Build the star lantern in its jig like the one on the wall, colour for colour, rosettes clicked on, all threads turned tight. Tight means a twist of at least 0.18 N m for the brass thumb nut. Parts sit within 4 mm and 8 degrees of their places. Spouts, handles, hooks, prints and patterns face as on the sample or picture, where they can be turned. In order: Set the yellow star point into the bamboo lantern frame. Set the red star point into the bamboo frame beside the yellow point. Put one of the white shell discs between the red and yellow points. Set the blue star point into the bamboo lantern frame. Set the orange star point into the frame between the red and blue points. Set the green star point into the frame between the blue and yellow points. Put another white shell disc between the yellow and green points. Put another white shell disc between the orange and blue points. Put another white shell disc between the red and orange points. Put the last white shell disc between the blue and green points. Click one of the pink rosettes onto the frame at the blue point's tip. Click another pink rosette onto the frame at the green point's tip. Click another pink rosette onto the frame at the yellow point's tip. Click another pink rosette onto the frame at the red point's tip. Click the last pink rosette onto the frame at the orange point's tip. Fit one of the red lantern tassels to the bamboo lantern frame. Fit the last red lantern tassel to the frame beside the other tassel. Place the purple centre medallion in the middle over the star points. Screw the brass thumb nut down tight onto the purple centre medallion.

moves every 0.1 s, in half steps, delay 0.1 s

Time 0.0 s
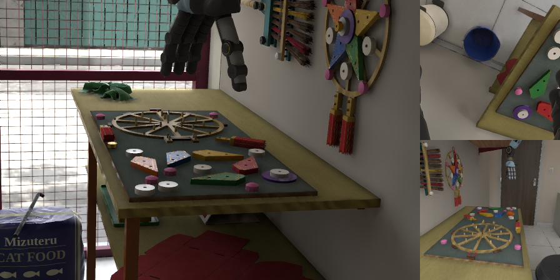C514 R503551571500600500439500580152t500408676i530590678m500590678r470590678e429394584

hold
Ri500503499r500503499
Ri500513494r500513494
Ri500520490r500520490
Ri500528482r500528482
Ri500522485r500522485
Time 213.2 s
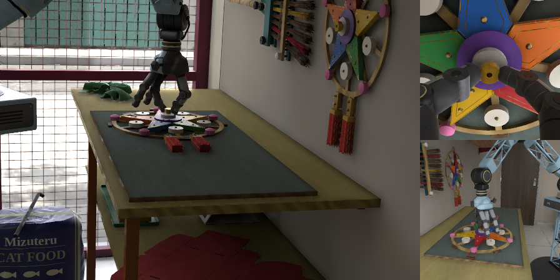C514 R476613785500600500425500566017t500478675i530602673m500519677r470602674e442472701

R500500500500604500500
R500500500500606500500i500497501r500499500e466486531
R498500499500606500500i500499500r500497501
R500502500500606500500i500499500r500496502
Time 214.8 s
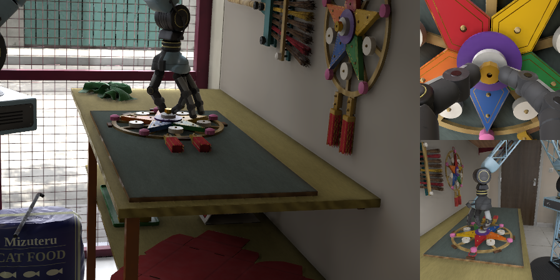C514 R476613785500600501584500445017t500478675i530596676m500519677r470595676e413466727

R500502500498606499500
R500502500498606499500
R500502500500606500500
R500502500500598500500
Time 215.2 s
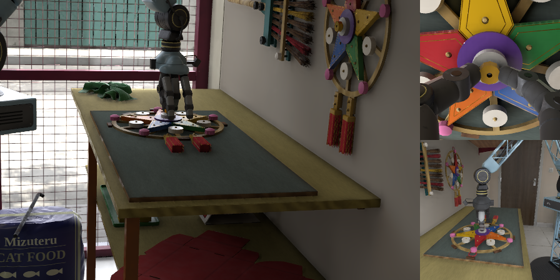C514 R476613785500600500524500403017t500478675i530596676m500519677r470595677e405468734

R500502500500580500500
R500502500500556500500t500513495m500480492
R500500500500528500500t500501500m500498500
Rt500499500m500501500
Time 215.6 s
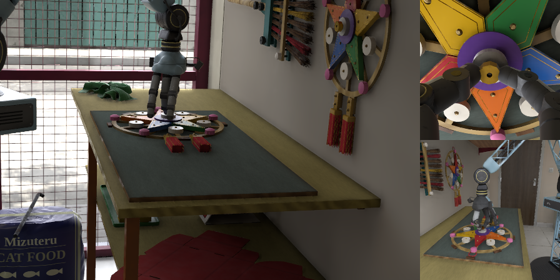C514 R476613785500600500473500404018t500478675i530596676m500519677r470595677e401469739

hold
Rt500499500
Rm500500499
Rt500497500m500502500
hold
Rt500497499m500502500
Rt500499500i500508496m500502500r500509496
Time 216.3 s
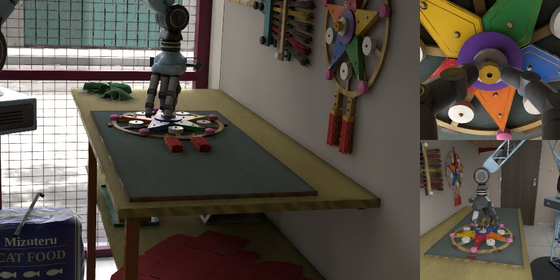C514 R476613785500600500472500404026t500473675i530596676m500523677r470595677e401469739

R500500500500490500500i500517490m500503500r500517491
R500498500500468500500t500499501i500517490m500502501r500518489e516492485
R501496498500442500500i500516489m500502501r500514491
R503496499500418500500i500514490r500512491
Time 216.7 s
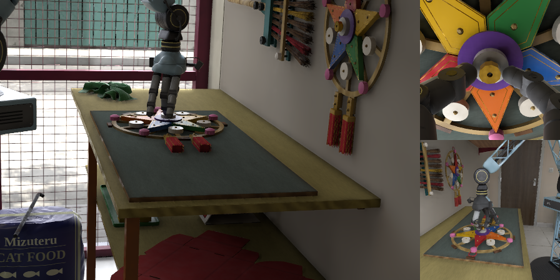C514 R476613785500600500493500400030t500472675i530613666m500526678r470613667e404468736

R500500500500402500500i500511492r500511491
R499500502500396500500i500507494
R500498500500396500500
R500498500502398501500
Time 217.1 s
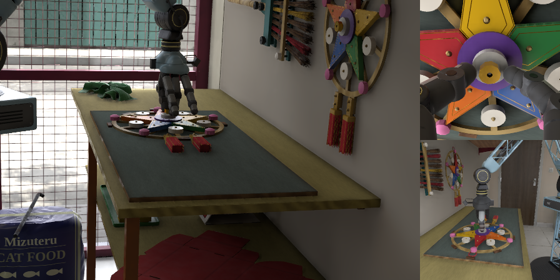C514 R476613785501600500560499420031t500472676i530623658m500526678r470620661e410466730

R500500500502398501500r500505496
R501500498500398500500
R500500500500398500500r500505496
R500500500499398502500r500502498
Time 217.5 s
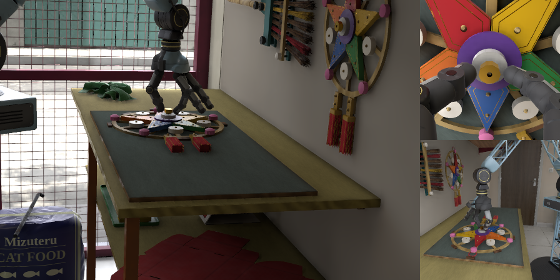C514 R476613785501600500598499480031t500472676i530624657m500526678r470624658e417465724

R500500500499398502500
R500498500500396500500r500501499
R500500500502396501500e539504463
R500500500500398500500
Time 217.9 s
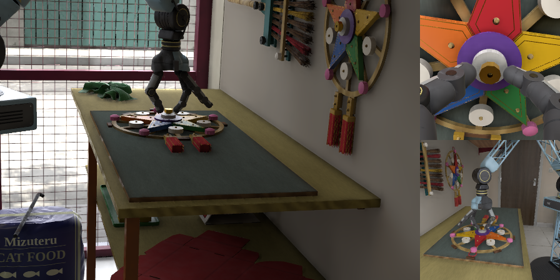C514 R476613785500600500586499551031t500472676i530624657m500526678r470623659e424466717

R503500499500398500500
R499500502500398500500
R500500500499398502500
R500500500499398502500
